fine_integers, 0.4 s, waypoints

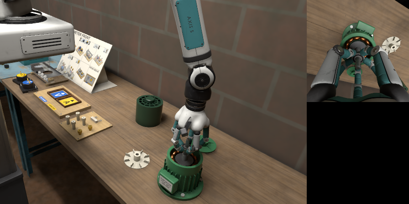R 385 -382 943, 0 0 -100, 53 85 0, 27, tips 0 -21 144, 21 -7 144, 13 18 144, -12 17 144, -20 -5 144. Base. Camera -165 -714 1437, 65 59 -48, 70 -71 9
38548,-38157,94259,-8592,-30218,-9,2684,0,-2101,14443,2081,-663,14441,1259,1808,14423,-1228,1731,14432,-2038,-538,14426,0,0,0

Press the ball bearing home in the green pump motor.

38509,-38040,91688,-8599,-30230,24,1182,0,1115,12001,-1960,816,10679,-1110,-1790,10745,1237,-1763,10750,2147,460,10634,-5,-2,1
